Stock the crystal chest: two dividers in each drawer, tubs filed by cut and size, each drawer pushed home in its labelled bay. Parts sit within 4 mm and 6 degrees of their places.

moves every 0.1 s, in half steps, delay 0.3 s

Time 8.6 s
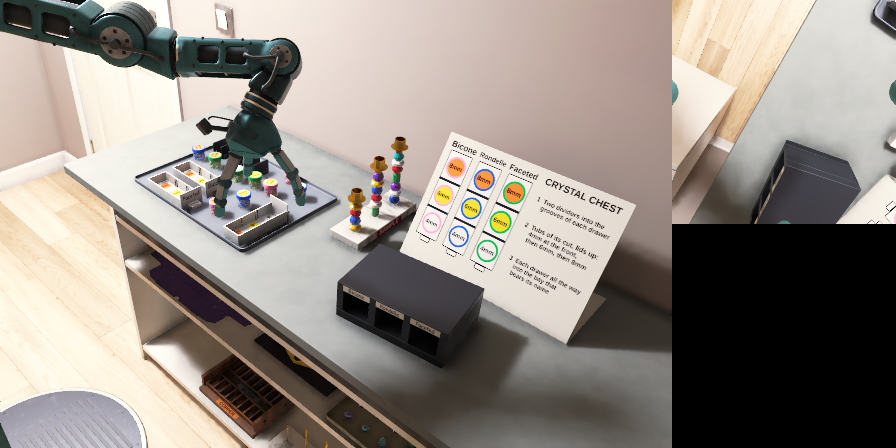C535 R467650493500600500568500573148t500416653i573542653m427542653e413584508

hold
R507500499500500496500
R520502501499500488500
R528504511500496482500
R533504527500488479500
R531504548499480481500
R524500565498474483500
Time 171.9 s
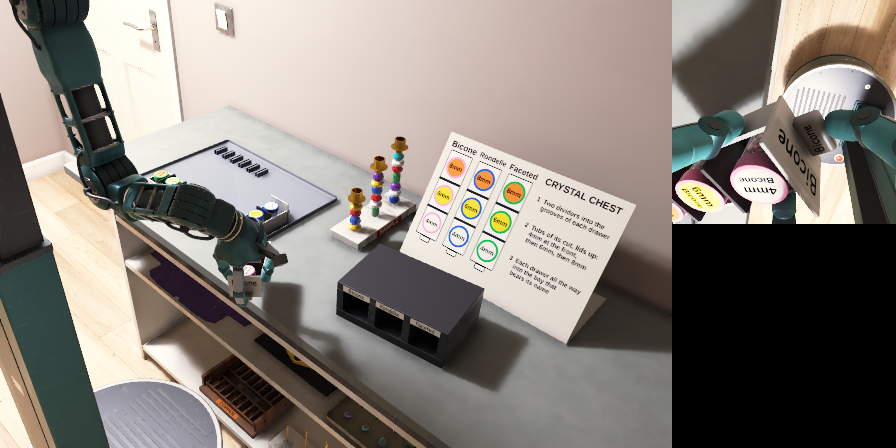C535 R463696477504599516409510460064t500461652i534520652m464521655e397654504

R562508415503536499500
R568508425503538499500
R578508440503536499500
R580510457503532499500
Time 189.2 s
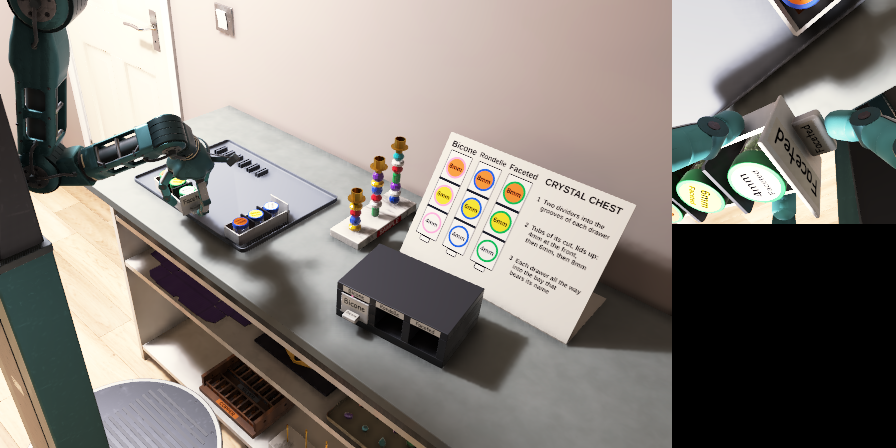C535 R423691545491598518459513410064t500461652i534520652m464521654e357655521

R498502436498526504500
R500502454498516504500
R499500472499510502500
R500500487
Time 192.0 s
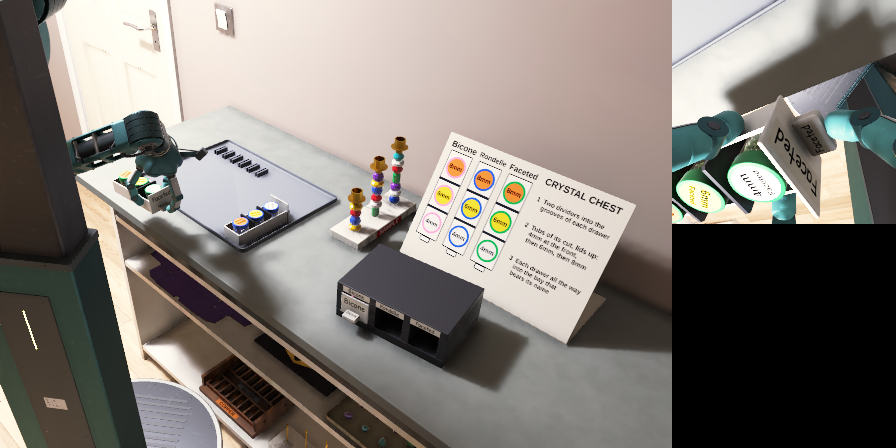C535 R403691550484598513485510402064t500461652i534520652m464521654e346655526

B500500589
B500500587
B500500585
B500500582
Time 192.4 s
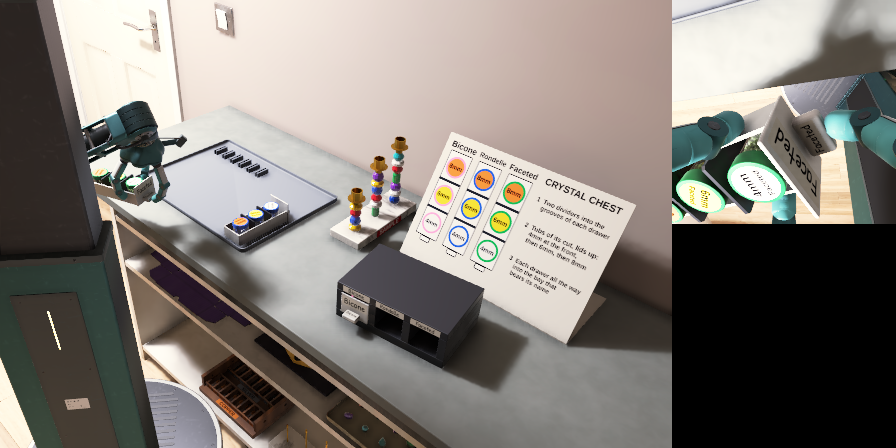C535 R390691558482598508510510401064t500461652i534520652m464521654e342655521

B500500580
B500500577
B500500573
B500500567
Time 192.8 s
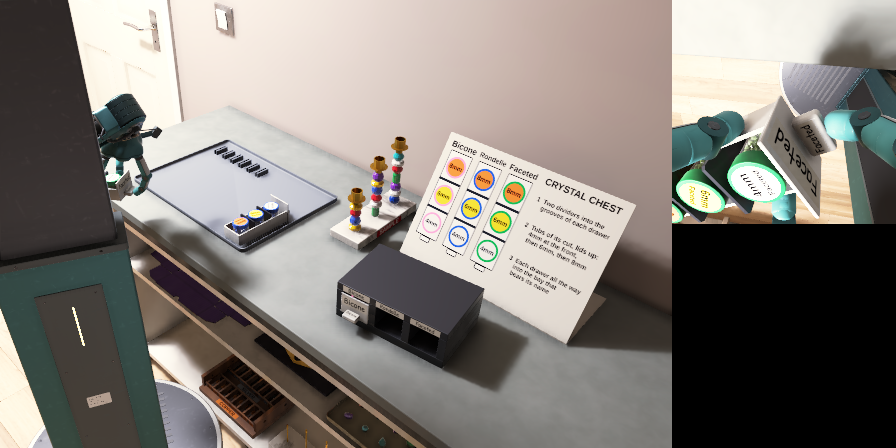C535 R377691562480598504534510407064t500461652i534520652m464521654e339655514

B500500562
B500500558
B500500553
B500500546
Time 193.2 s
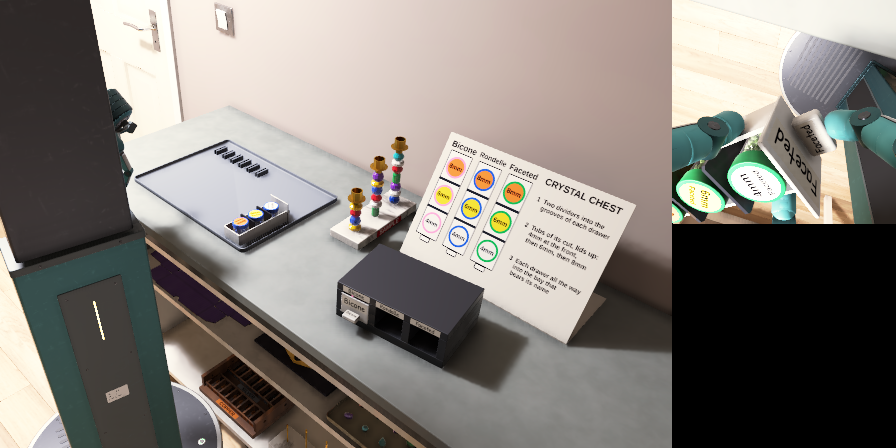C535 R364691563480598499554510417064t500461652i534520652m464521654e338655507

B500500540
B500500533
B500500527
B500500519
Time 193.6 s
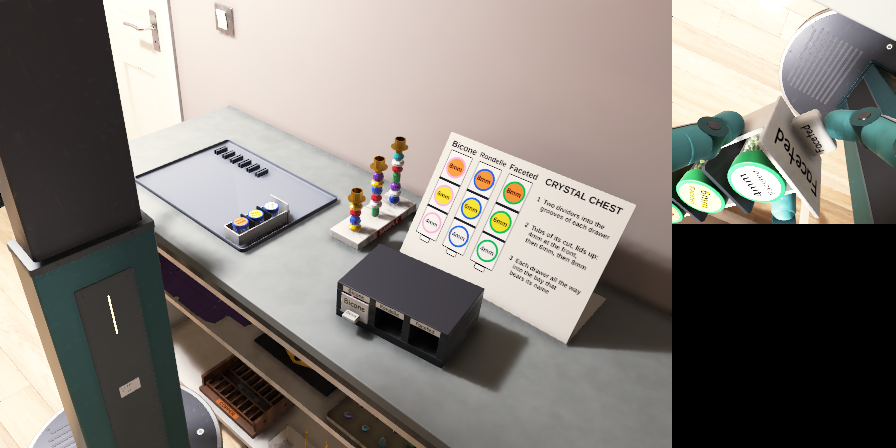C535 R356691562480598496565510425064t500461652i534520652m464521654e338655503

B500500512
B500500505
B495500501
B485500500
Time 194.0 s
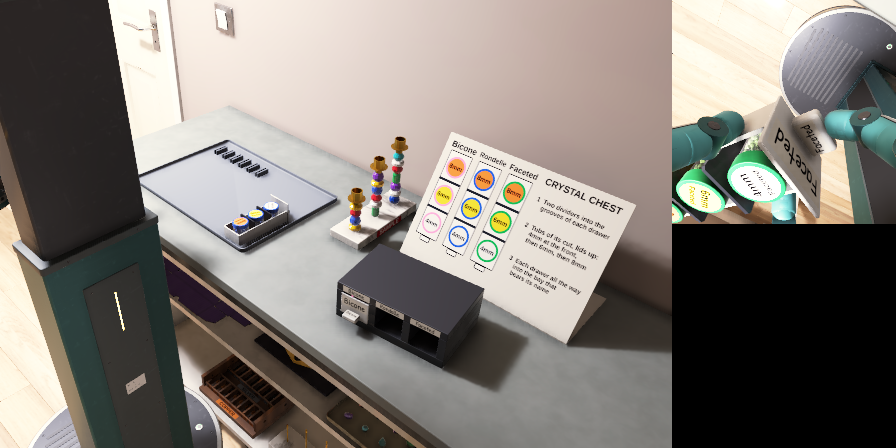C535 R352691562480598495570510429064t500461652i534520652m464521654e338655501

R503498499 B472500500
B460500500
B450500500
B442500500
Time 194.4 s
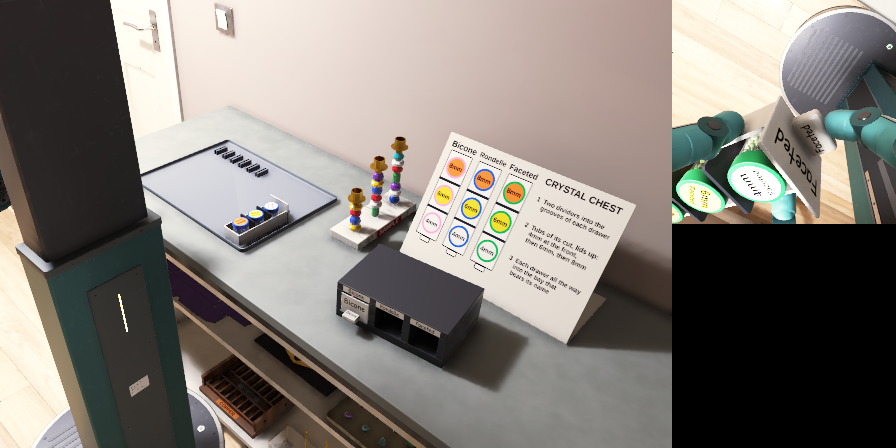C535 R354691560481598495570510429064t500461652i534520652m464521654e340655499

B437500500
B433500500
R500500500 B432500500
B433500500
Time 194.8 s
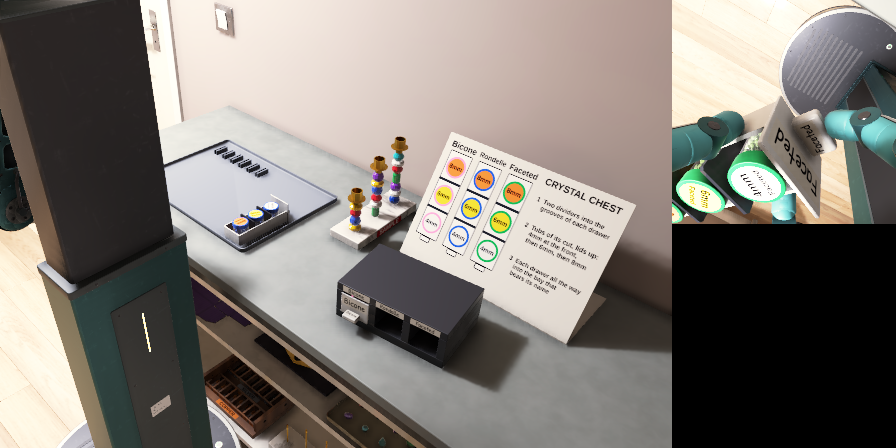C535 R371691545480598495570510429064t500461652i534520652m464521654e354655487

B437500500
B443500500
B451500500
B460500500
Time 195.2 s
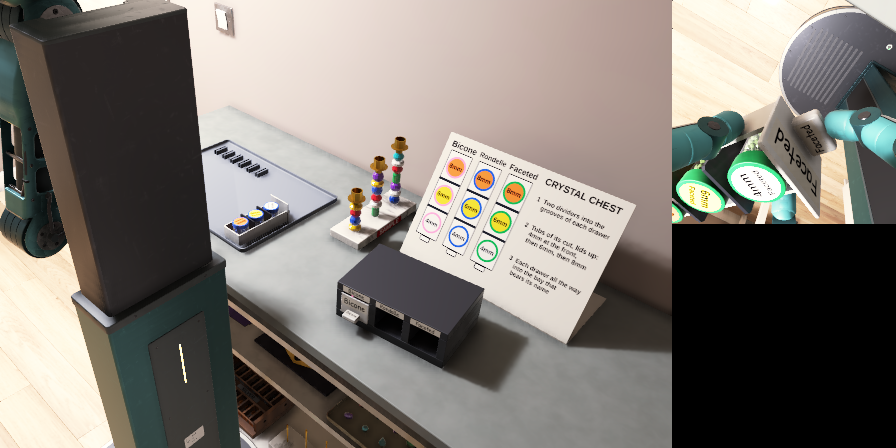C535 R392691526480598495570510430064t500461652i534520652m464521654e375655468

B471500500
B484500500
B495500499
B500500495
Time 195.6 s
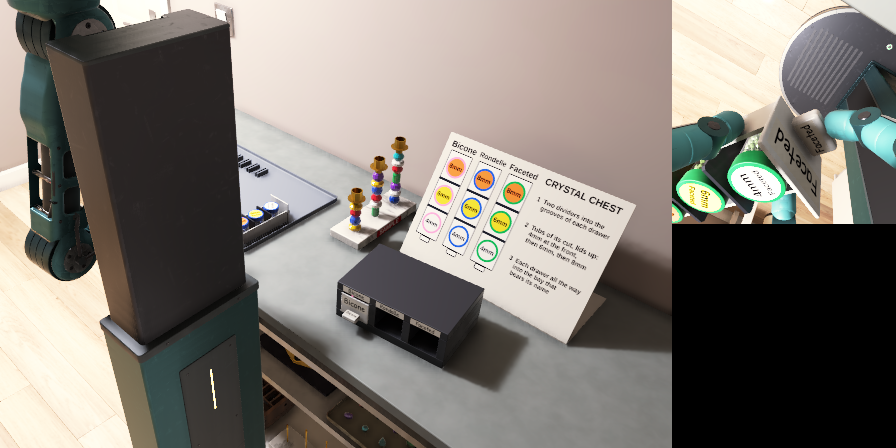C535 R407691513480598495570511430064t500461652i534520652m464521654e391655454

B501500488
B500500480
B500500472
B500500465
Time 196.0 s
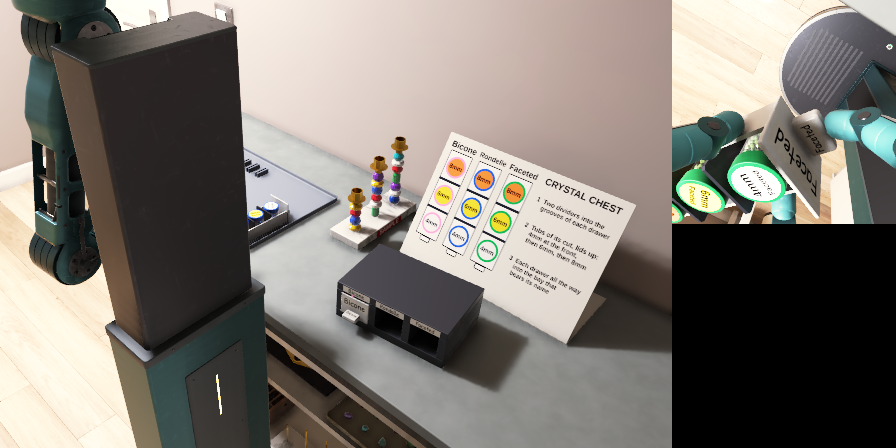C535 R409691512480598495569510429064t500461652i534520652m464521654e394655452

R503498499 B500500459
B500500453
B500500448
B500500442
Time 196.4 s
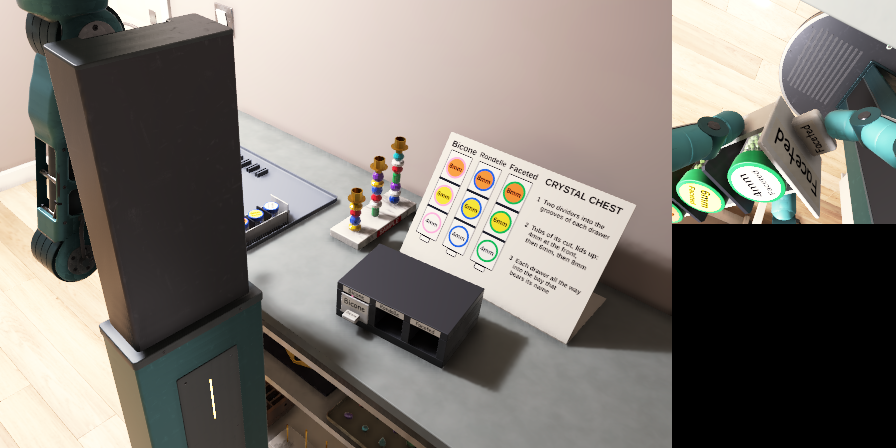C535 R414691512480598497563510423064t500461652i534520652m464521654e394655453

B500500436
B500500431
B500500427
B500500424
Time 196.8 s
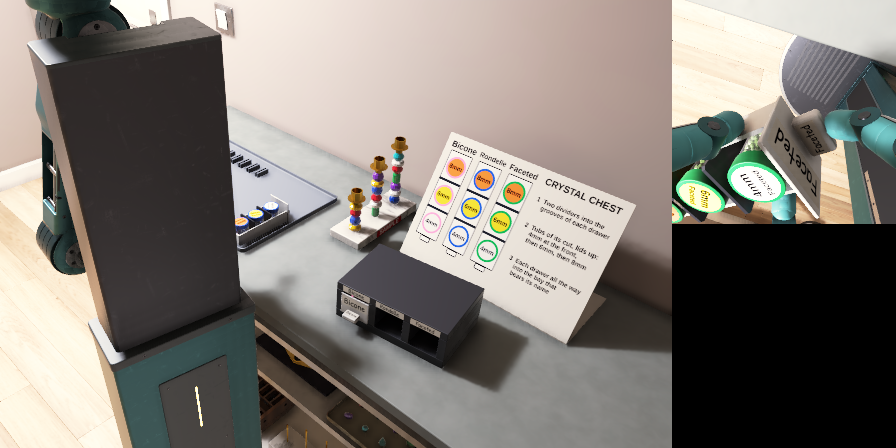C535 R423691513480598500550510414064t500461652i534520652m464521654e394655458

B500500420
B500500417
B500500415
B500500414
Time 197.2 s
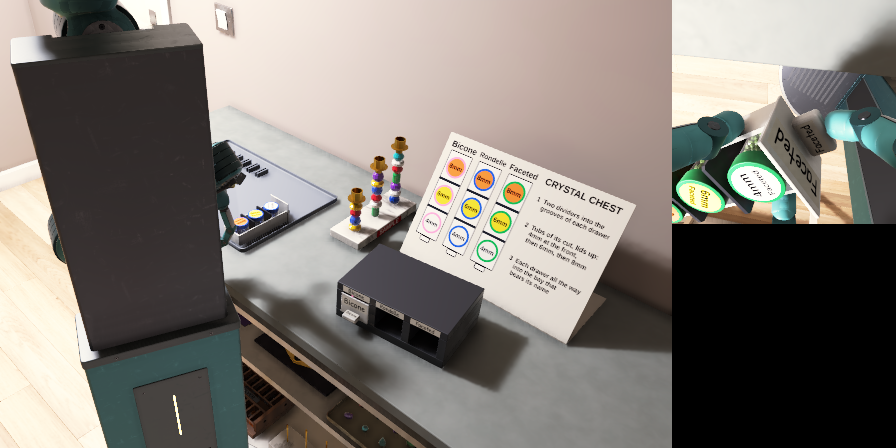C535 R437691512480598505528510405064t500461652i534520652m464521654e395655465

B500500412
B500500411
B500500411
B500500412
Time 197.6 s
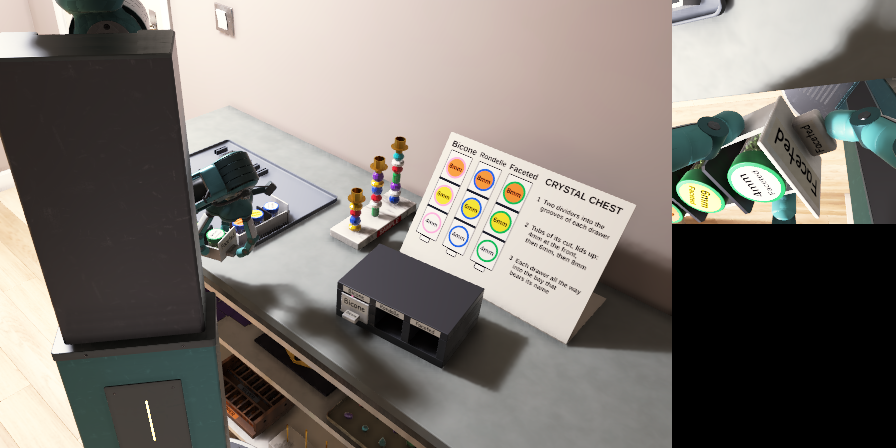C535 R448691507482598509507510401064t500461652i534520652m464521654e398655470

B500500414
B500500415
B500500418
B500500421
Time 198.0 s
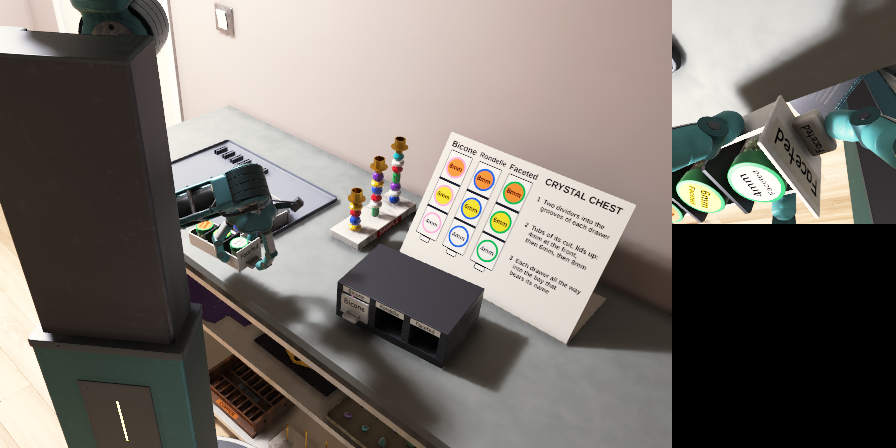C535 R462691498485598514478510403064t500461652i534520652m464521654e404655477

B500500425
B500500429
B500500434
B500500438
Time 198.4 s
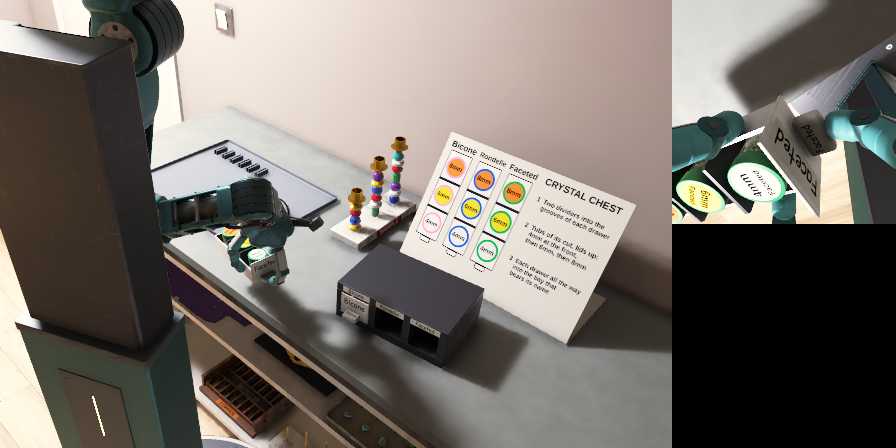C535 R470691487489598517457510410064t500461652i534520652m464521654e409655481

B500500443
B500500450
B500500457
B500500462
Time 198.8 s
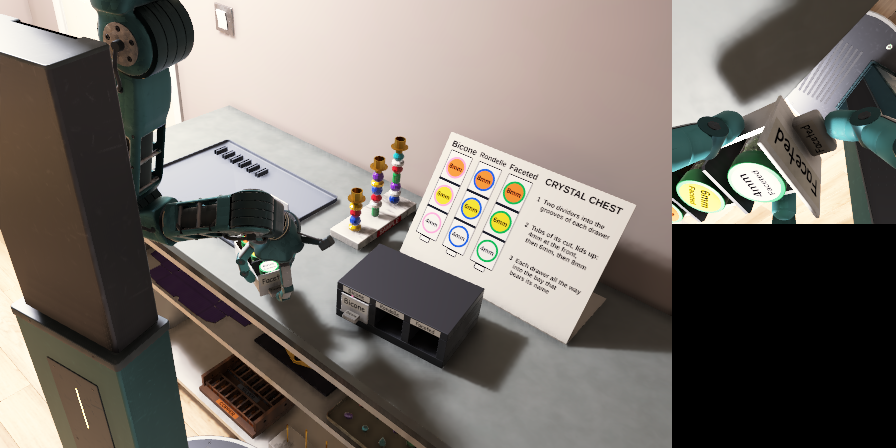C535 R475691478492598519441510420064t500461652i534520652m464521654e414655483

B500500469
B500500476
B500500483
B500500490
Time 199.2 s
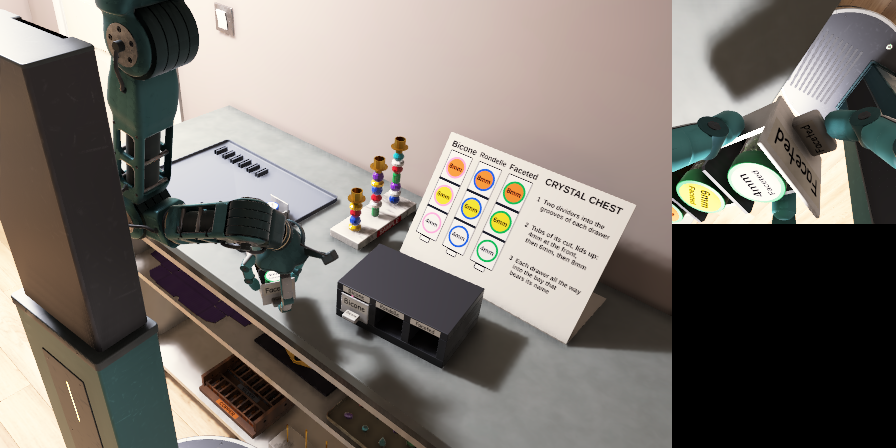C535 R477691473494598519433510426064t500461652i534520652m464521654e416655484

hold
hold
hold
B500500500 E506501
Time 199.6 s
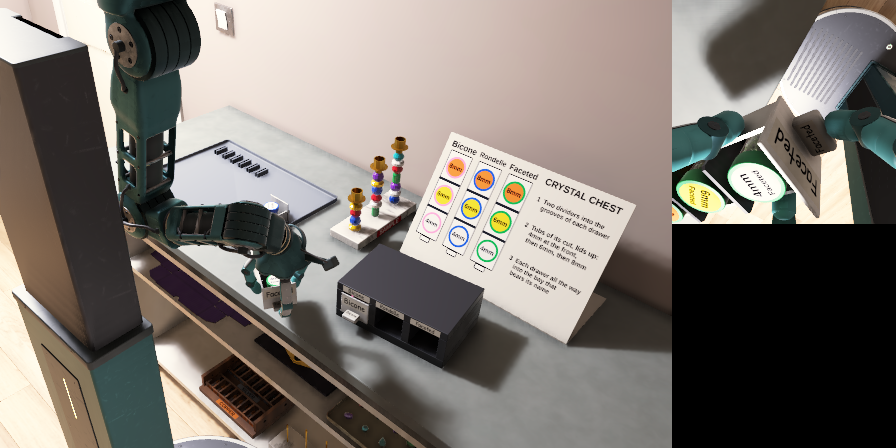C535 R478691470495598520430510429064t500461652i534520652m464521654e418655484

E527505
E559511
E591517
E611521
E610520
E589516
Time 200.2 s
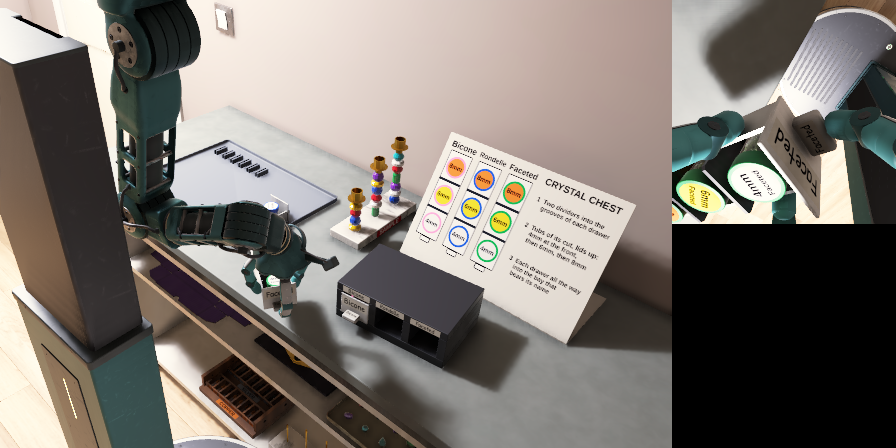C535 R478691470495598520430510429064t500461652i534520652m464521654e418655484

hold
hold
hold
hold
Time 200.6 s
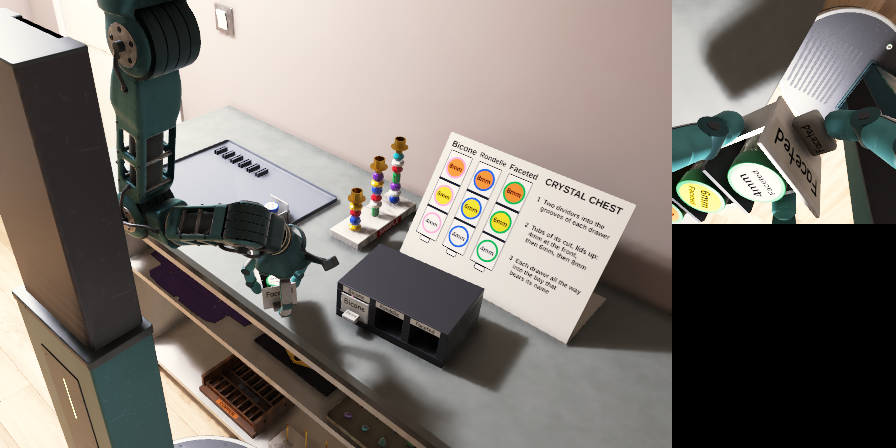C535 R478691470495598520430510429064t500461652i534520652m464521654e418655484

hold
hold
hold
R504498494500502500500
R507498486500506500500
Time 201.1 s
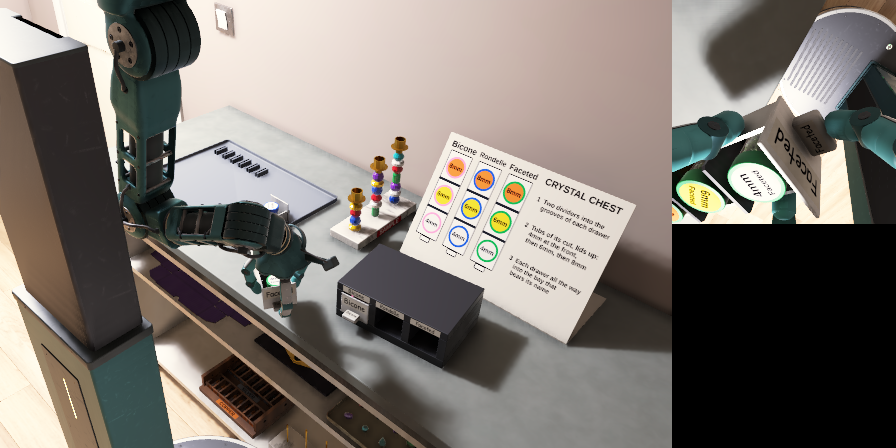C535 R478691470495598520430510429064t500461652i534520652m464521654e418655484

R514498474500510500500
R520498462500514500500
R531496448500520500500
R539494436498526501500
R544496424498530501500
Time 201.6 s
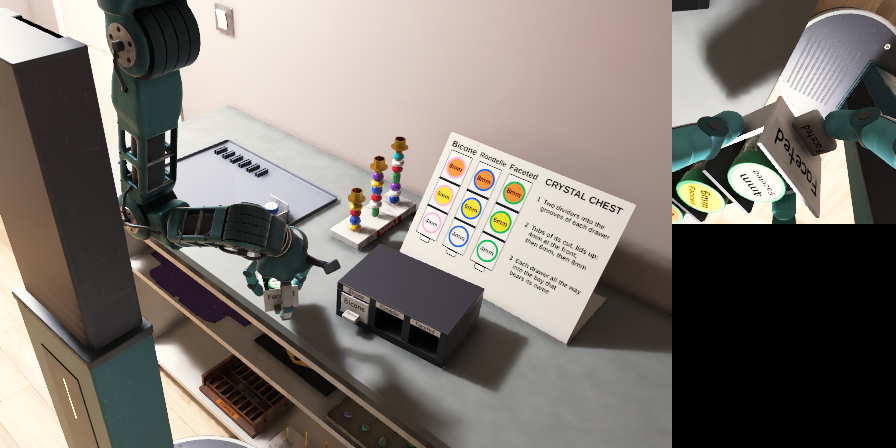C535 R480691466496598519426510433064t500461652i534520652m464521654e422656483

R549500420500532500500
R553508420500536500500
R555516424498540501500
R558526429498544501500
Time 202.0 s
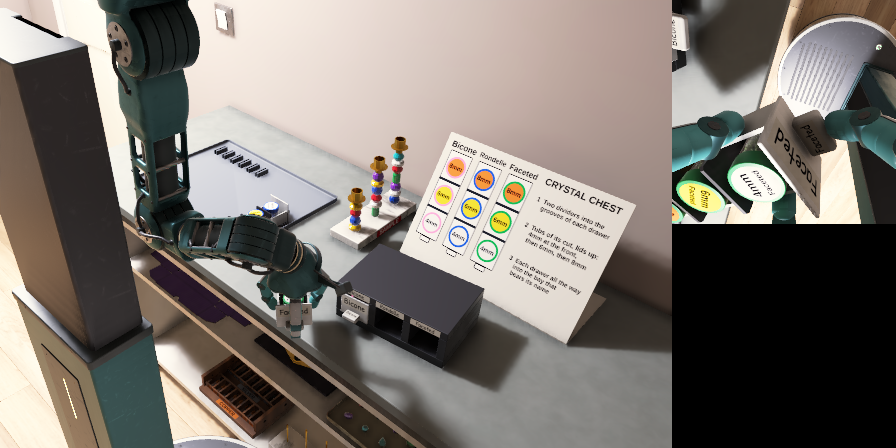C535 R488690452499598519415510448064t500461652i534520652m464521654e432657475

R563532436500546500500
R569536444500546500500
R573534453499542498500
R575524461501536497500
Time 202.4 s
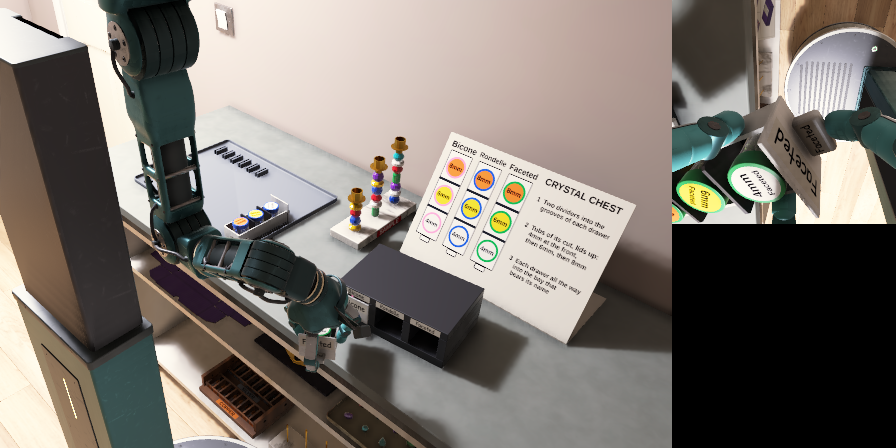C535 R501694437504598519403509475064t500461652i534520652m464521654e439658467

R573514468501528497500
R558514478501518497500
R539520489499510498500
R518520496
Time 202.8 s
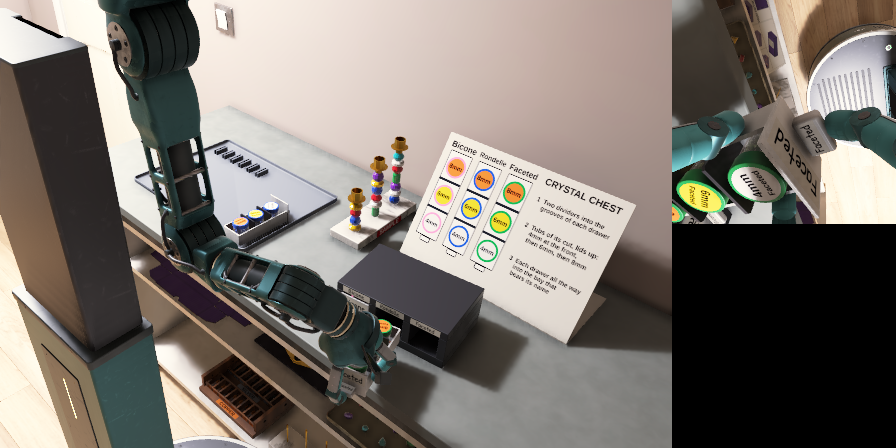C535 R516700427509598518400509504064t500461652i534520652m464521654e446656461

R505516502
R498508501
R498504501501500497500
hold
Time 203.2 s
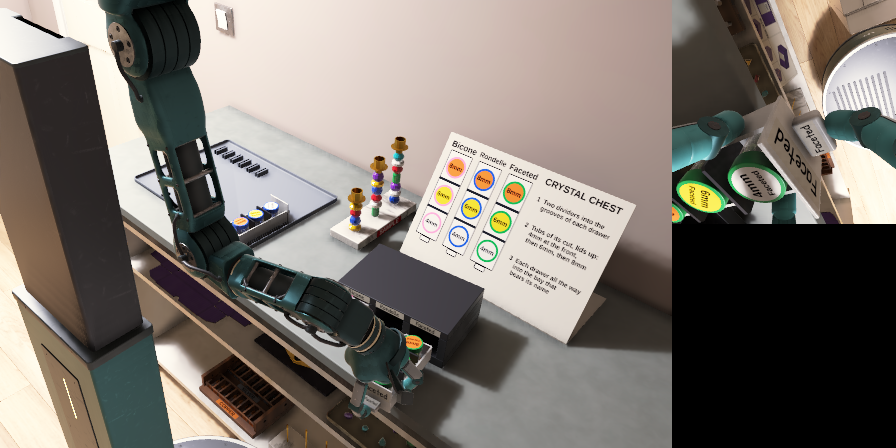C535 R523704425510598517401509510064t500461652i534520652m464521654e449656459

hold
hold
R503498505500500500500
R504500509501500502500
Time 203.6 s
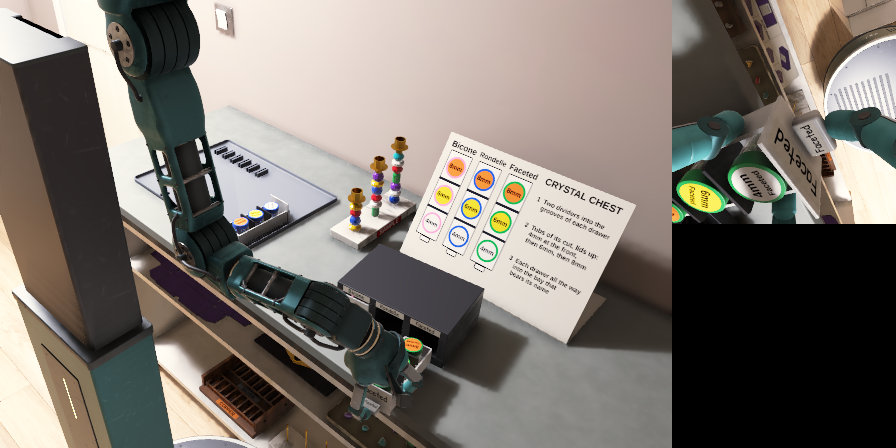C535 R523705425512598517401510510064t500461652i534520652m464521654e449656459

R505502511
R507502510501500502500
R507500510501500502500
R507500510501502502500
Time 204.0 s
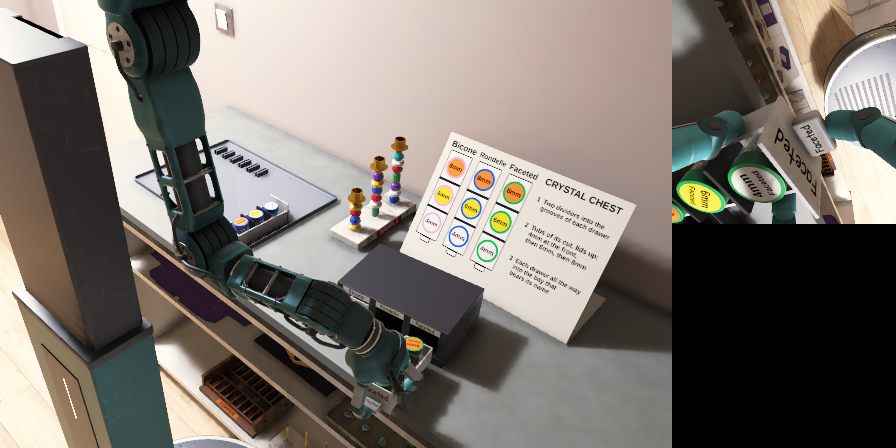C535 R523706426511598517401509510064t500461652i534520652m464521654e449656460

R507500510
R507498510
R507498510
R507498510
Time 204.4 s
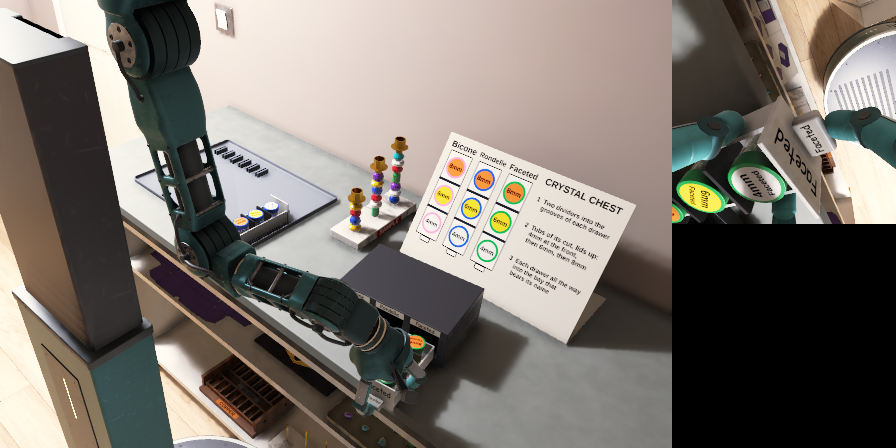C535 R525706428509598518401508511064t500461652i534520652m464521654e450656460

R507500510
R506500508
hold
hold
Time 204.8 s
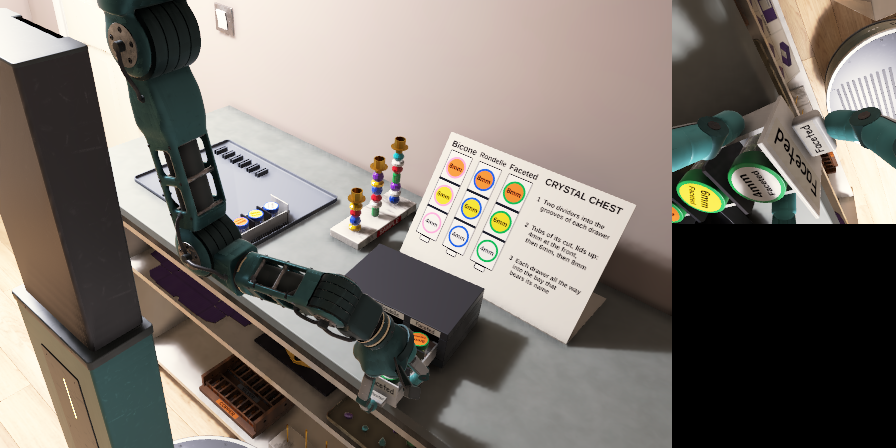C535 R526706430509598517401507511064t500461652i534520652m464521654e450656460

hold
R503498507
R509498515
R519500527
R526500537502498499500
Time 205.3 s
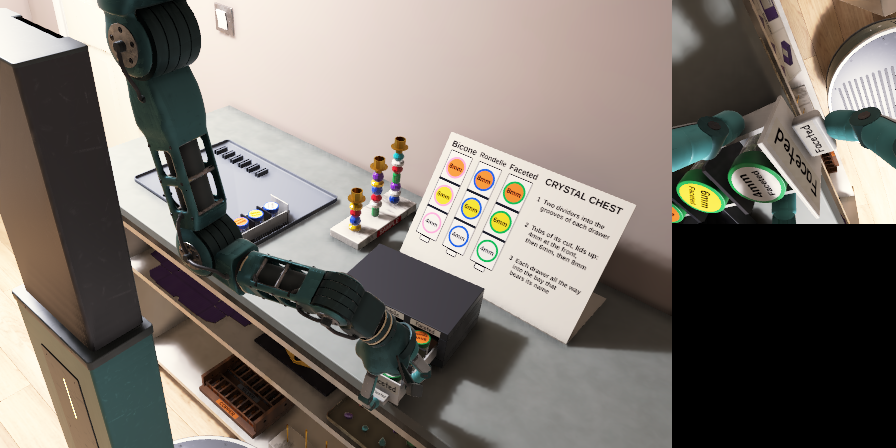C535 R527706431509598518401507511064t500461652i534520652m464521654e450656461

R531500543
R533500547
R531500547
R528500542
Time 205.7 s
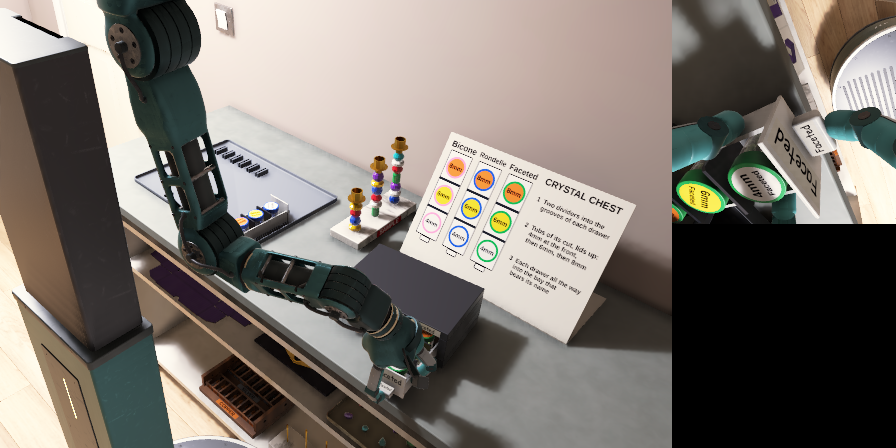C535 R531706437509598518401507511064t500461652i534520652m464521654e452656462

R521500532
R512500521
R505500511
hold
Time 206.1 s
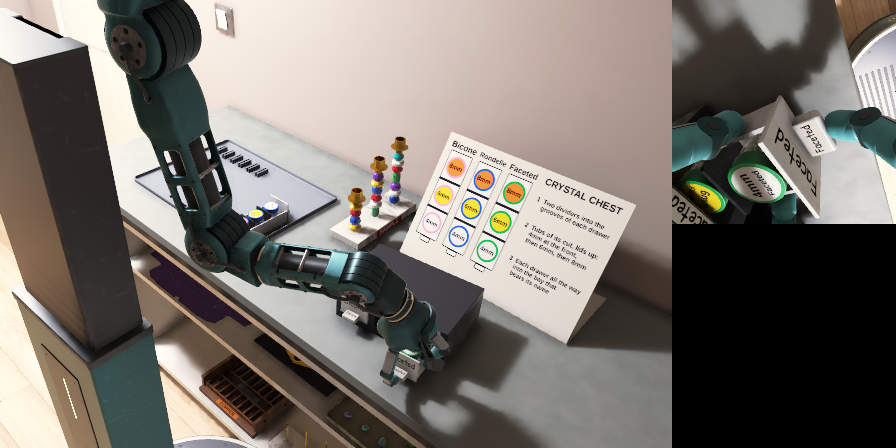C535 R537707445509598518401507510064t500461652i534520652m464521654e454655463

hold
hold
R498500501501500502500t500485500i508505500m489506500
Rt500476498i513507499m484509499
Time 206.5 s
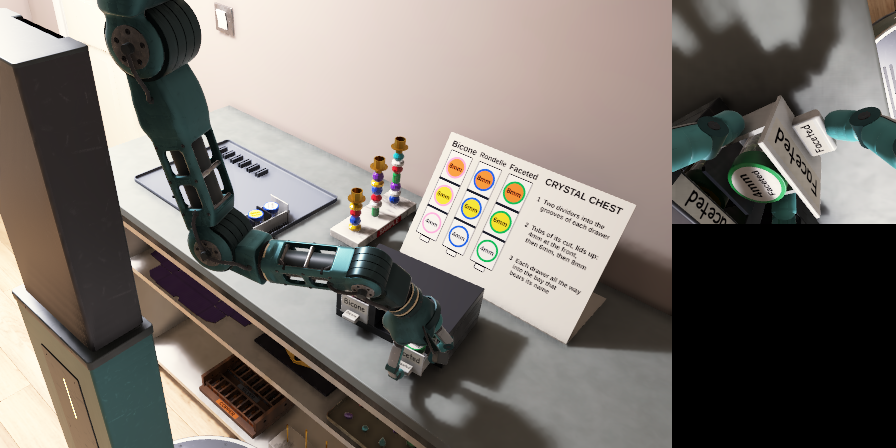C535 R539707448509598518401508511064t500461652i534520652m464521654e455655463

Rt500475498i515508499m483510499
Rt500491500i506504500m494504499
Rt500506502i498499501m503498500
Rt500512502i494497501m507496500
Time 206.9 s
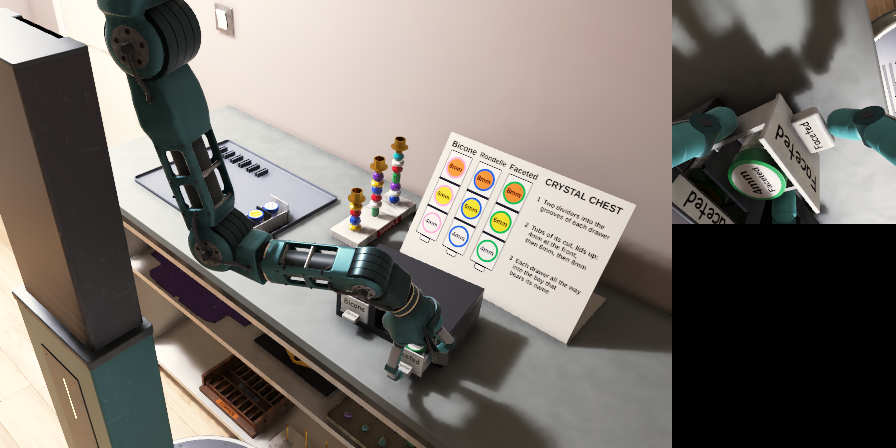C535 R539707448509598519401507511079t500450652i539522652m458524654e455655463

hold
Ri497498500m503498499
Rt500502500
hold
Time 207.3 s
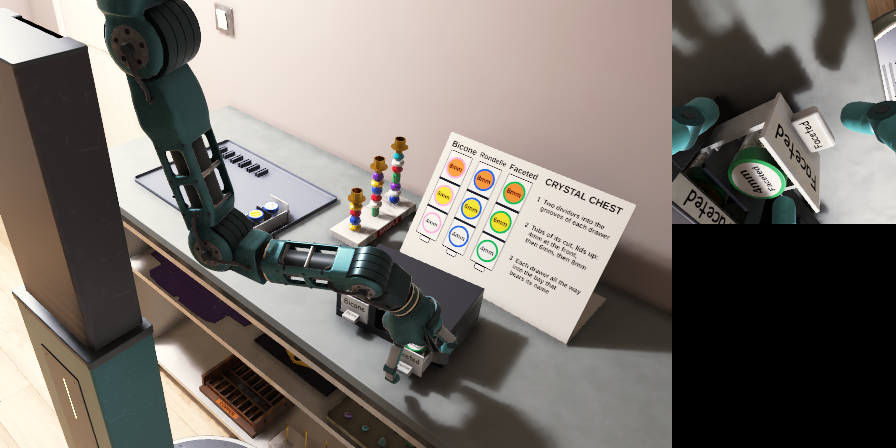C535 R539707448509598519401507511090t500445652i543525652m453527653e455655463

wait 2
R496502491499498498500
R488504479
R478508466499498498500
R472510458497496497500
